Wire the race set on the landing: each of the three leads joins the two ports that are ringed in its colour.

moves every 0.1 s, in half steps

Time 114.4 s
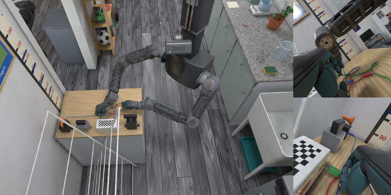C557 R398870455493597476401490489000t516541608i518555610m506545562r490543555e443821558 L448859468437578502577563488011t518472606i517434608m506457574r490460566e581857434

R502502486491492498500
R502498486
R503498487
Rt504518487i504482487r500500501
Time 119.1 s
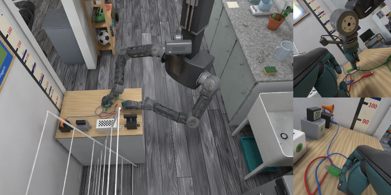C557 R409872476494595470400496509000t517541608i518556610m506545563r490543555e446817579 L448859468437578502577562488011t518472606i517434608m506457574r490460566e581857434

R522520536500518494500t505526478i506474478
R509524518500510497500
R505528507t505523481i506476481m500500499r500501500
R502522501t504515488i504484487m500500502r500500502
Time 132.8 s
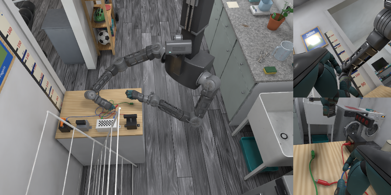C557 R420862472522593529580499440011t517528607i517566608m507543574r490540566e441810540 L455829476414549515548587488011t518472606i517434608m506457574r490460566e588861437

R505508504502482501500
hold
hold
hold
R506510505
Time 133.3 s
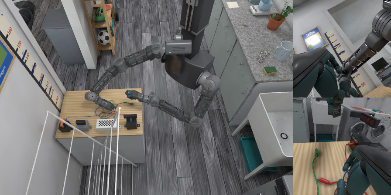C557 R421863472521593530583500444011t517528607i517566608m507543574r490540566e441810538 L455829476414549515548587488011t518472606i517434608m506457574r490460566e588860437

R513522516
R521538528500502500500
R527548536
R526552535502502501500
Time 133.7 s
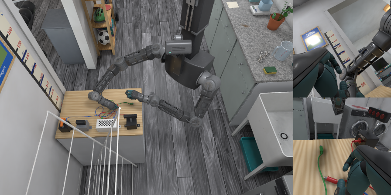C557 R425871478520593531583500444011t517528607i517566608m507543574r490540566e441814545 L455829476414549515548587488011t518472606i517434608m506457574r490460566e588860437

R519550527
R510542513500502500500
R503534505
R500522500
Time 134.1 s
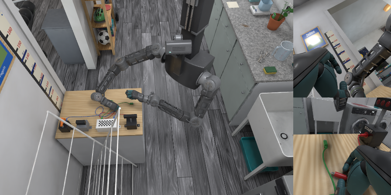C557 R427879481521593531582501443011t517528607i517566608m507543574r490540566e442817549 L455829476414549515548587488011t518472606i517434608m506457574r490460566e588860437

R500514500
hold
R500504500
hold
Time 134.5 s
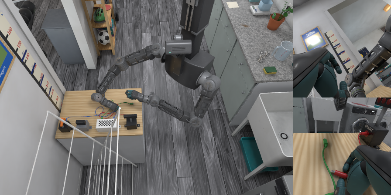C557 R427880481520593531582501443011t518528607i517566608m507543574r490540566e442818549 L455829476414549515548587488011t518472606i517434608m506457574r490460566e588860437

hold
hold
Rt499505500i500495500
R500502500
Ri500495500
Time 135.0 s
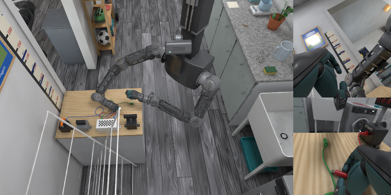C557 R427880481520593531582501443007t518531607i518562608m507543574r490540566e442818549 L455829476414549515548587488011t518472606i517434608m506457574r490460566e588860437

R501502498i500495500
Ri501495500
Rt500499500i501495500
Rt500497500i501495500
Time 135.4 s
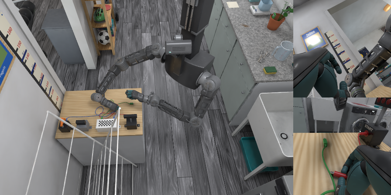C557 R427880481520593531582501443003t518532607i519556608m507543574r490540566e442818548 L455829476414549515548587488011t518472606i517434608m506457574r490460566e588861437

Rt500502499i500498499
Rt500507497i501495497m500500498r500500498
Rt500511496i501492495m500500497r500500497
Rt501510496m500500497r500500497
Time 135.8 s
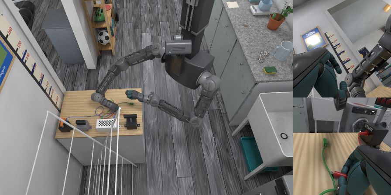C557 R427880481520593531582501443000t518534606i519555607m507543571r490540563e442818548 L455829476414549515548587488011t518472606i517434608m506457574r490460566e588860437

Rt500507497i501494497m500500497r500500497
Rt500504498i501496498m500500497r500500497
Rm500500497r500500497
Rt500504498m500500497r500501497
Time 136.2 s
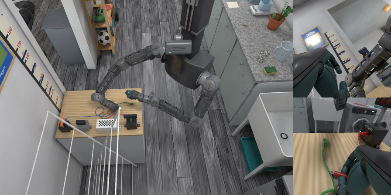C557 R427880481520593531582501443000t518534606i519556608m507543568r490540560e442818548 L455829476414549515548587488011t518472606i517434608m506457574r490460566e588860437

Rm500500497
hold
Rm500501498r500501498
hold
R501500498t500505498i501494497m500501498r500501499
R501496498t500506498r500501499
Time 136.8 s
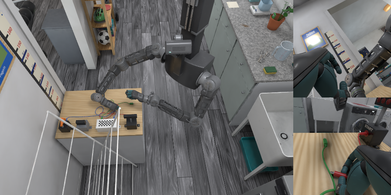C557 R427880481520593531582501443001t518534606i519555608m507544564r490542557e442818548 L455829476414549515548587488011t518472606i517434608m506457574r490460566e588860437

R500484500
R500470500e494482508
R499456502500502500500t501506497
R498446499500508500500
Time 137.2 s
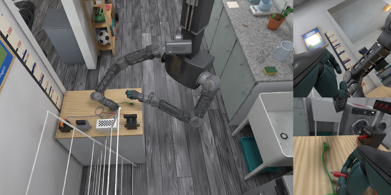C557 R427875481520593530582501442001t517534606i519556608m507545563r490543556e441815550 L455829476414549515548587488011t518472606i517434608m506457574r490460566e588860437

R495450496501518498500
R491462495503532500500
R488478493503546503500
R487490494503558503500
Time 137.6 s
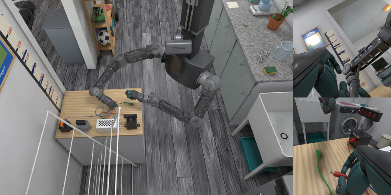C557 R425867479526593527568502427001t518534606i519556608m507545563r490543556e440813556 L455829476414549515548587488011t518472606i517434608m506457574r490460566e588860437

R485498493503566503500
R485502493504568501500t501507497i501493497e504488564
R484502492504568501500e505484562
R484500492504568501500t501506497e507480560
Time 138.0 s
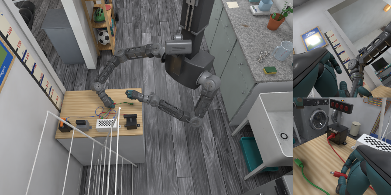C557 R423866477535593515528505404001t518534606i519555608m507545563r490543556e441811568 L455829476414549515548587488011t518472606i517434608m506457574r490460566e588860437

R485500493504568501500
R486500491503566500500i501493496
R486500491503566500500t500506497
R486500491503568500500
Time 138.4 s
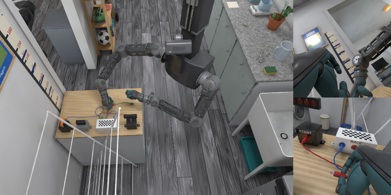C557 R420866475538592500481508402001t518534606i519555608m507545563r490543556e443807578 L455829476414549515548587488011t518472606i517434608m506457574r490460566e588860437

R488500493503568500500t500507497
R488502493504568498500t501508496i502492495
R486500491503568497500t501509495i502491494
R488500490503568497500t501511495i502490494
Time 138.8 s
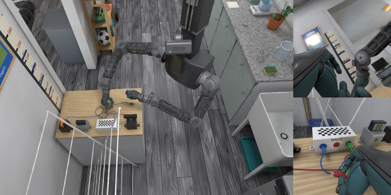C557 R417866473536592484439510422001t517534606i519555608m507545563r490543556e444804584 L455829476414549515548587488011t518472606i517434608m506457574r490460566e588860437

R488500490503570497500t501512494i502489493
R489500491503570497500t502513493i503488492
R489500491503568497500
R486500491501568496500i503488493
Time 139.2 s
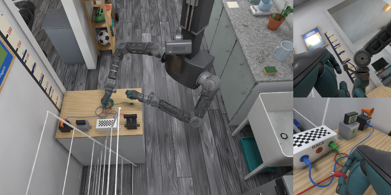C557 R415866470527592470410513458000t517534606i519555608m507545563r490543556e444805583 L455829476414549515548587488011t518472606i517434608m506457574r490460566e588860437

R487504487500564497500
R491508479500556497500e491518458
R495514472501544498500
R497518466501528498500t501511495i502489494
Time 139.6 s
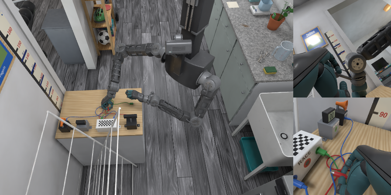C557 R412867466516591462401515496000t518534606i519555608m507545563r490543556e442809575 L455829476414549515548587488011t518472606i517434608m506457574r490460566e588860437

R499520467500514500500t500507497i501493496m500501499
R501518474500506500500t500506498i500494497
R500512484t501506497
Ri501494497
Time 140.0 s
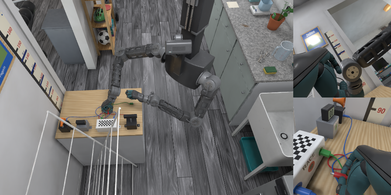C557 R412871461513591461401516503001t517534607i519555608m507546562r490543556e442812569 L455829476414549515548587488011t518472606i517434608m506457574r490460566e588860437

hold
R500500500
hold
R500500494497500500500
R497498482494500500500
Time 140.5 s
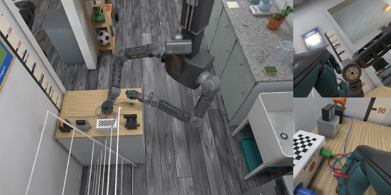C557 R412871460513591460401516503001t517534607i519555608m507546562r490543556e442813569 L455829476414549515548587488011t518472606i517434608m506457574r490460566e588860437

R499496467492502501500
R502498454492502501500
R504502451492502501500
R502502460
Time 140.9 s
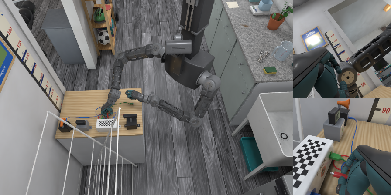C557 R412871452513589455401515503001t517534607i519555608m507546562r490543556e442815563 L455829476414549515548587488011t518472606i517434608m506457574r490460566e588860437

R502500473497502500500
R501498483
R502498491
R502498494
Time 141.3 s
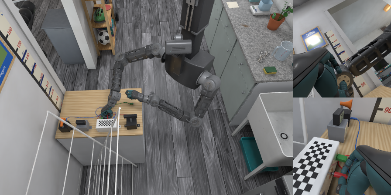C557 R412871448512588454401515504001t517534607i519555608m507546562r490543556e442816560 L455829477414549515548587488011t518472606i517434608m506457574r490460566e588860437

Rt501508496i502492496
Rt501510495i502491495
Rt502511495i502490494
Rt502512494i502489493
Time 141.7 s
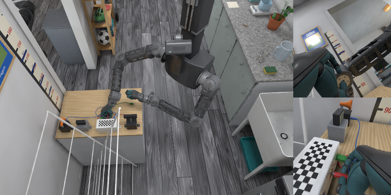C557 R412871448512588454401515504001t517534606i520555608m507546562r490543556e442816560 L455829477414549515548587488011t518472606i517434608m506457574r490460566e588860437

Rt503519488i503482487m500499502r500500501
R498498496498496499500t505528479i506475478
R498498493498494499500t505529478i507474477m500500501
R500498487i507473477m500500499r500500499
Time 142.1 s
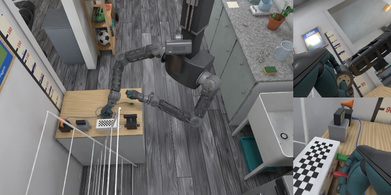C557 R413871448513588454401516502000t517535606i519555608m507545564r490543557e442816560 L455829477414549515548587488011t518472606i517434608m506457574r490460566e588860437

R503496481
R501496477i507473476
R502494473
R503494471498502499500
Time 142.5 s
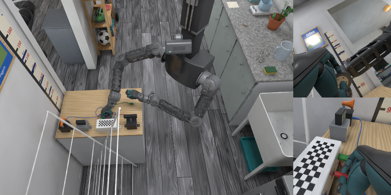C557 R413871447513588454401516502000t516536606i519556608m507545563r490543556e442817558 L455829477414549516548587488011t518472606i517434608m506457574r490460566e588860437

R502494473
R500496482
R499498489497496500500
R497500495497494500500
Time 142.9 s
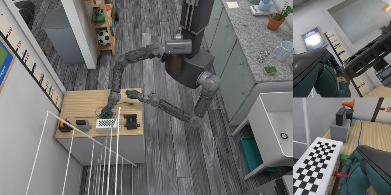C557 R413871446513588454401516503000t516536606i518556608m507545563r490543556e442817557 L455829477414549515548587488011t518472606i517434608m506457574r490460566e588860437

R497500497498494499500
hold
hold
hold
R497502500500494500500
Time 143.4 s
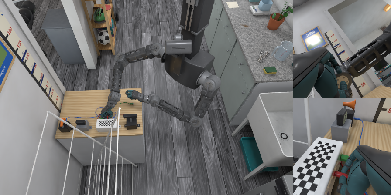C557 R413871446514588454401516501000t516536606i518556609m507545563r490543556e442817558 L455829477414549515548587488011t518472606i517434608m506457574r490460566e588860437

R496502505501492498500
R496504507
R496502505t505529478i507472476
R498502499
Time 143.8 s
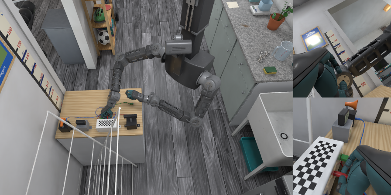C557 R413871447515588455401515498000t518536606i518556609m507545563r490543556e442817559 L455829476414549515548587488011t518472606i517434608m506457574r490460566e588860437

R500500494501502498500
R500500494
R500500494
R500500494498500499500
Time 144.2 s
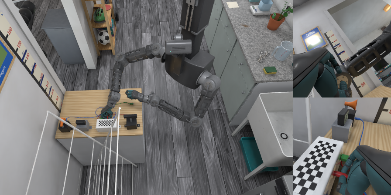C557 R413871447514588455401516499000t517537606i518556609m507545563r490543556e442817558 L455829477414549515548587488011t518472606i517434608m506457574r490460566e588860437

Re497494497
hold
hold
R500500497t504523484i506476482
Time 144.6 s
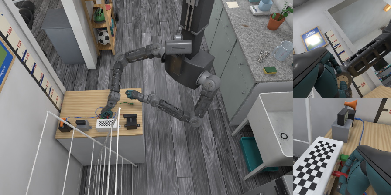C557 R413871446514588455401516499000t517537606i518556609m507545563r490543556e442816558 L455829477414549515548587488011t518472606i517434608m506457574r490460566e588860437

R500502500t501508495i502491495
Rt500499500i500501500
R500502500t500497500i500503500
R502500501t500496500i499505500
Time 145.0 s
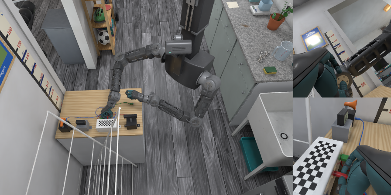C557 R413871446514588454401516499002t517533607i519557609m507545563r490543556e442816559 L455829476414549515548587488011t518472606i517434608m506457574r490460566e588860437

R499496504t500492500i498510499m500499505r500498504
R497484510t500495500i498510499m500498507r500499505
R492472519t500498500i499509499m500498507r500500506
R490460534t500501500m499500506r500499506
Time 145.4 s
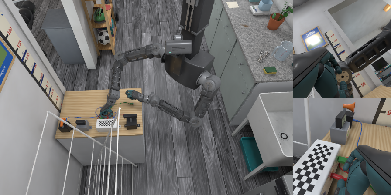C557 R412867449514588455401516499012t517528607i517568607m507542570r490542562e441815561 L455829476414549515548587488011t518472606i517434608m506457574r490460566e588860437

R494452545i500499500
R498450556500494500500t500501500i500496501m500501503r500499503
R504456561502488501500
R515468557503474503500r500500501
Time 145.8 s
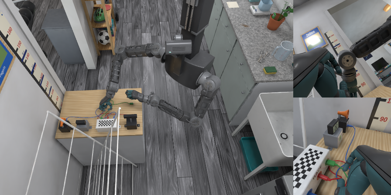C557 R412857460516588456401515494010t517529607i517565608m506543574r490540565e441809572 L455829476414549515548587488011t518472606i517434608m506457574r490460566e588860437

R527478549505460504500
R535490540506448505500
R541498535506440508500
R545502530505436509500
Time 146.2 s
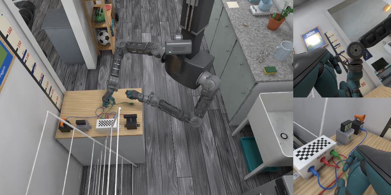C557 R420856469526591468410511458010t517529607i517565608m506543574r490540566e444803584 L455829476414549515548587488011t518472606i517434608m506457574r490460566e588860437

R548502530505434509500
R547500531502434510500
R547498531501434511500
R547500531499436510500
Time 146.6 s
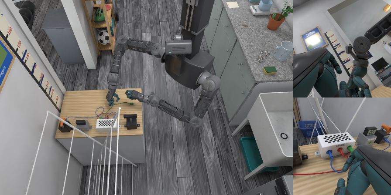C557 R430856476529594483437506423010t517529607i517565608m506543574r490540566e446799591 L455829476414549515548587488011t518472606i517434608m506457574r490460566e588860437

R550500531499434510500
R550508531499434510500
R548514530498436512500
R544524529497440510500
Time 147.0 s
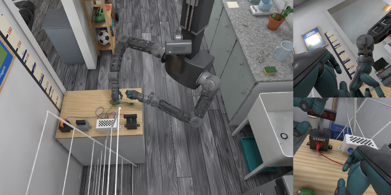C557 R440858482527596495476502403010t517529607i517565608m506543574r490540566e448797595 L455829476414549515548587488011t518472606i517434608m506457574r490460566e588860437

R541526526496446507500
R530524520496458505500
R520516514497472503500
R509510508
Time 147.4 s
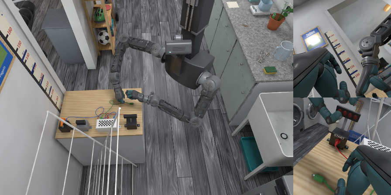C557 R445862486524597500502499400010t517529607i517565608m506543574r490540566e449798596 L455829476414549515548587488011t518472606i517434608m506457574r490460566e588860437

hold
R500500500500500500500
hold
R501500498t500496500i500504500
R513510497
R528524495e497498495
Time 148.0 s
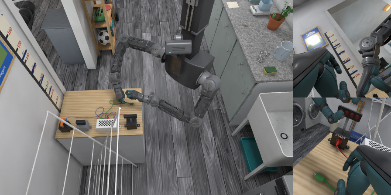C557 R446863486524597500502499400014t517526607i517568608m506543574r490540566e449798596 L455829476414549515548587488011t518472606i517434608m506457574r490460566e588860437

R548542493502500501500e496506492
R557552491500500503500t500499500
R549558494
R529550496
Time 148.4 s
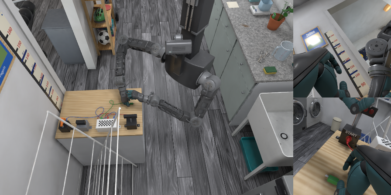C557 R456873485523597500502500400016t517525607i517569608m506543574r490540566e448801594 L455829476414549515548587488011t518472606i517434608m506457574r490460566e588860437

R511536499
R501522498
R498510496
R499502489
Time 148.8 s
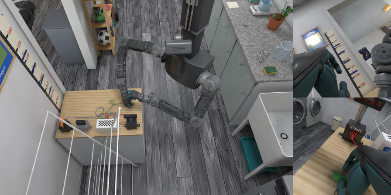C557 R458878484523597500502499400016t517525607i517569608m506543574r490540566e448803593 L455829476414549515548587488011t518472606i517434608m506457574r490460566e588860437

R500494484
R500490484
R500492487
hold
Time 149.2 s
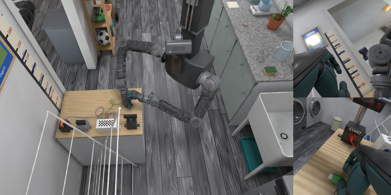C557 R458877481523597500502499400016t517525607i517569608m506543574r490540566e447804591 L455829476414549515548587488011t518472606i517434608m506457574r490460566e588860437

R499502504
R500508513
R501514514
R501518508i500500499
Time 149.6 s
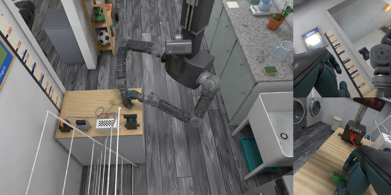C557 R458878483523597500502499400016t517525607i517569608m506543574r490540566e448804592 L455829476414549515548587488011t518472606i517434608m506457574r490460566e588860437

hold
R500506500
hold
hold
R502500507t500505500i500495500 L501490490499496502500
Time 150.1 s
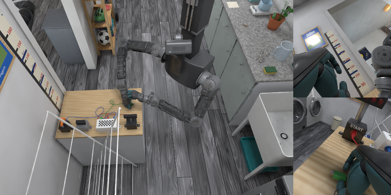C557 R458880483523597500502499400016t517525606i517569607m506543574r490540566e448804592 L455829476414549515548587488011t518472606i517434608m506457574r490460566e588860437

R504498514 L502476476500492503500
R503498513i500495500 L504456451500486503500
R500500506i500495500 L508442431500478506500e500502500
R500500500t500501500 L515434413500474506500e502502504
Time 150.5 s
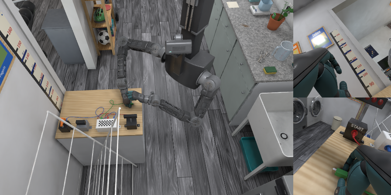C557 R458879485523597500502499400008t517530606i518563608m506543574r490540566e448803593 L456821467412547507546588493011t518472606i517434608m506457574r490460566e588860437

Rt500502500i500495500 L519438412500472506500e505504507
R500498500500504500500t500503500i500495500 L518454429500478503500e503502505
R498498499500512500500t500504500i500495500 L514470452500484503500e502502504
R497496497500532500500t500504500i500495500 L506486477e500502503
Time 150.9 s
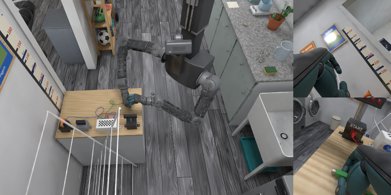C557 R458879485523597499499499400003t517533607i518557608m507543574r490540566e448803594 L459810452410544494544590501011t518472606i517434608m506457574r490460566e589861438

R495496496500548500500t500500499i500499499 L502494491
R497498495500558500500t501503497i501496497m500500498r500500499
R498500493500562500500t501506496i501494495m500500497r500500497e508512509
R496500492500566500500t501507497i501494496m500500497
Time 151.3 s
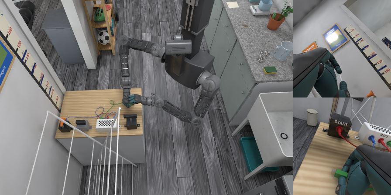C557 R457879484522597491463500407001t518534606i519557608m507543572r490540565e450802596 L460810451410544493544590501011t518472606i517434608m506457574r490460566e589861438

R496500492500572500500t501507497i502492496m500500497r500500497
R493498489500576500500m500500497r500500497
R495498488499578502500m500500497
R495498488499576502500m500500497r500500497
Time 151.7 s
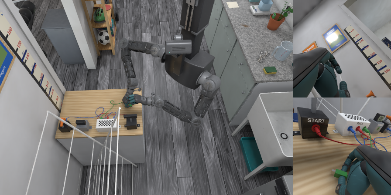C557 R456879482515597481422500437001t518534606i520557608m507544568r490540561e450810593 L460810451410544493544590501011t518472606i517434608m506457574r490460566e589861438

R498502490499568502500
R496504492500552500500t500503498i500496498r500500499
R498506496500532500500t500499500i500499500m500500502r500500502
R498504499502516501500t500498500i500502500m500500502r500500502
